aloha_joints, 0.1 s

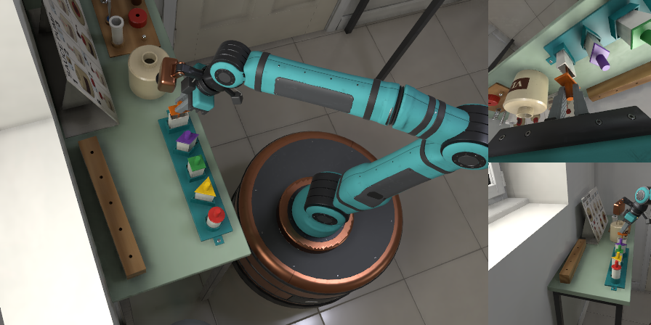R joints 63 -18 120 12 54 -26, 324 -424 136, 35 -30 -89, 67 75 1, 14. Camera 823 25 1401, -37 -17 -91, -70 69 16
[1.092, -0.322, 2.088, 0.211, 0.939, -0.447, 0.12]

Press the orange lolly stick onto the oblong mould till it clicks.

[1.091, -0.316, 2.124, 0.218, 0.900, -0.456, 0.06]
